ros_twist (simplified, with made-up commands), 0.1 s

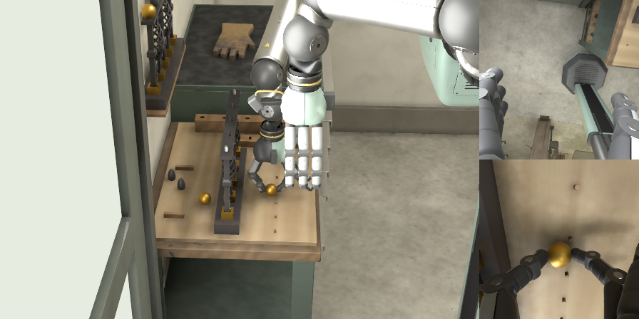R 457 -129 896, 0 1 -100, -99 -10 0, 25, tips 0 -22 145, 23 98 133, 0 21 146, -23 98 134. L 409 339 1268, 0 0 -100, 0 -100 0, 126, tips 0 76 145, 23 -74 147, 0 -74 147, -23 -74 147. Base. Camera 479 1578 2025, 3 -85 -52, -100 -3 -1

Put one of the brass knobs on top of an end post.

right_twist: {linear: {x: 0.003, y: -0.029, z: 0.139}, angular: {x: -0.02, y: -0.03, z: 0.29}}
right_gripper: {position: 0.009}
right_thumb: {thumb_x: 0.000, thumb_y: 0.019, thumb_z: -0.007}
right_index: {index_x: 0.000, index_y: -0.025, index_z: 0.017}
right_middle: {middle_x: 0.000, middle_y: -0.017, middle_z: -0.012}
right_ring: {ring_x: 0.000, ring_y: -0.020, ring_z: 0.017}
left_twist: {linear: {x: 0.004, y: 0.000, z: -0.001}, angular: {x: 0.00, y: 0.00, z: 0.00}}
left_gripper: {position: 0.126}
left_thumb: {thumb_x: 0.000, thumb_y: 0.000, thumb_z: 0.000}
left_index: {index_x: 0.000, index_y: 0.000, index_z: 0.000}
left_middle: {middle_x: 0.000, middle_y: 0.000, middle_z: 0.000}
left_ring: {ring_x: 0.000, ring_y: 0.000, ring_z: 0.000}
cmd_vel: {linear: {x: 0.000, y: 0.000}, angular: {z: 0.00}}
